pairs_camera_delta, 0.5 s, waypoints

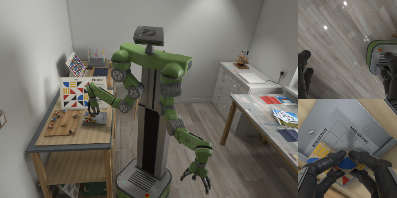R -466 130 1748, -6 86 50, 76 37 -54, 3, tips 19 -9 145, 18 10 145, -18 10 146, -18 -11 146. L 255 462 1131, -5 86 50, -84 -31 44, 126, tips 18 74 147, 18 -74 147, -18 -74 147, -18 74 147. Base. Camera 1094, 5 -86 -50

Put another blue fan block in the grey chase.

R: position x=+50 y=+9 z=-7 rotation rx=+0.1 ry=-1.5 rz=-1.4 grip=-3 thumb thumb_x=-2 thumb_y=+5 thumb_z=-2 index index_x=+1 index_y=-9 index_z=-3 middle middle_x=+1 middle_y=-11 middle_z=-5 ring ring_x=+1 ring_y=+12 ring_z=-5 | L: position x=+0 y=+0 z=+0 rotation rx=+0.0 ry=+0.0 rz=+0.1 | base forward=+0 left=+0 turn_left=+0.0
